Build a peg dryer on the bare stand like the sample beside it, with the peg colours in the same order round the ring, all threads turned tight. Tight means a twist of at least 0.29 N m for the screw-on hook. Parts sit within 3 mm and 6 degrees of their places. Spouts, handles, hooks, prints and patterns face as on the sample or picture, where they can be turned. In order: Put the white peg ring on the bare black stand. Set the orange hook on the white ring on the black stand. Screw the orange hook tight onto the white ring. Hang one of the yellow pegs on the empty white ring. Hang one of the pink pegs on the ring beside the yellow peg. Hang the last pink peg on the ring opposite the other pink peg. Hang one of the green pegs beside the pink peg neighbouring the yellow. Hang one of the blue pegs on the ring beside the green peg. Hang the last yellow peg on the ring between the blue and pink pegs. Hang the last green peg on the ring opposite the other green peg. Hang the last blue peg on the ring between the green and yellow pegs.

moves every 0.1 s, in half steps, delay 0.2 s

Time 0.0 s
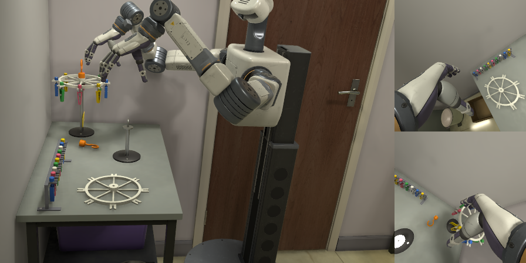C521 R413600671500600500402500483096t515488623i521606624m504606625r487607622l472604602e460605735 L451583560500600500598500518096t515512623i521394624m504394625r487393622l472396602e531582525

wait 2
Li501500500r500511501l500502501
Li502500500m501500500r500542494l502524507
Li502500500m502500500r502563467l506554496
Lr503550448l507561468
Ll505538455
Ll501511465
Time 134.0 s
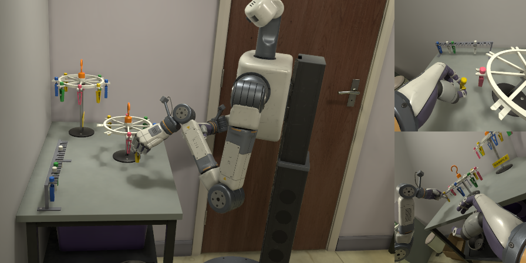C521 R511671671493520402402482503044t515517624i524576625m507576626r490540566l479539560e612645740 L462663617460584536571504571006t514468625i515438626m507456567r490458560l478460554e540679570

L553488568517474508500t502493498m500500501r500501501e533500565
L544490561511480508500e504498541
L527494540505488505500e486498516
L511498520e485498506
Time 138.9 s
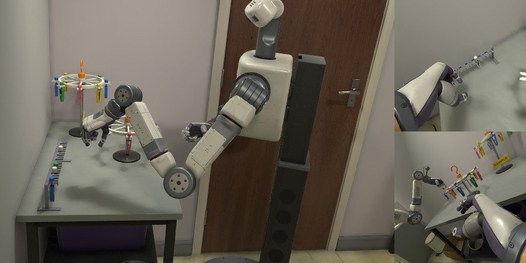C521 R511671671493520402402482504044t515517624i524576625m507576626r490540566l479539560e613645740 L418650587497599513600501509015t515475624i515432625m507456574r490459566l479461559e495655546

L406532449484526500500
L429542460488518500500
L457548476492510501500
L483548492496504501500
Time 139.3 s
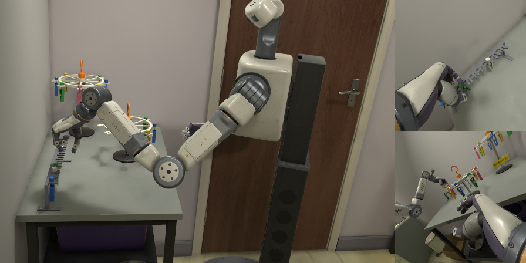C521 R511671671493520402402482504044t515517624i524576625m507576626r490540566l479539560e613645740 L398655575501600502599499489015t515475624i515432625m507456574r490459566l479461559e488647544

L494542499
L500526502
hold
L500502500
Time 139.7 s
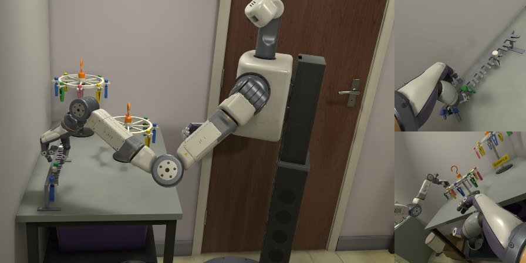C521 R511671671493520402402482503044t515517624i524576625m507576626r490540566l479539560e613645740 L395662574501600500599499487015t515475624i515432625m507456574r490459566l479461559e489649544

hold
hold
Le500492486
Le499474462
Le498458443
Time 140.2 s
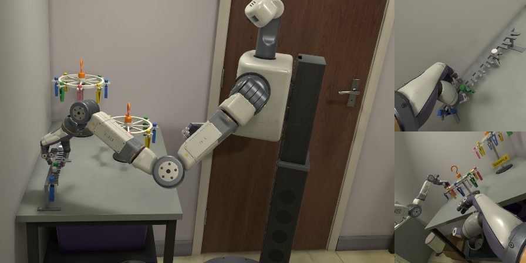C521 R511671671493520402402482503044t515517624i524576625m507576626r490540566l479539560e613645740 L395663574500600500599500487015t515475624i515432625m507456574r490459566l479461559e489649543

Le496448439
Le496444443
Le495442449
L500500502e494442455
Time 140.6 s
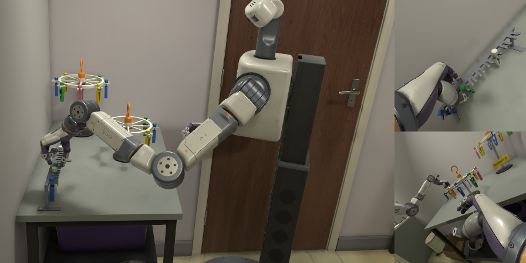C521 R511671671493520402402482503044t515517624i524576625m507576626r490540566l479539560e613645740 L395663574500600499599500487015t515475624i515432625m507456574r490459566l479461559e488639532

Le494440459
Le493440465
Le494442469
Le493444475
